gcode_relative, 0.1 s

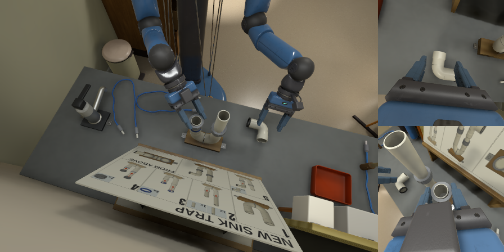R 600 -39 186, 65 42 -64, 55 -84 0, 49. L 592 254 87, 53 -25 -81, -34 -94 6, 69. Base. Camera 850 -79 767, -37 3 -93, 6 100 0

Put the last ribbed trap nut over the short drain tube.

T1 G91 G1 X-1.0 Y-0.6 Z-2.6 A0.0 B0.0 C0.0 S41.3
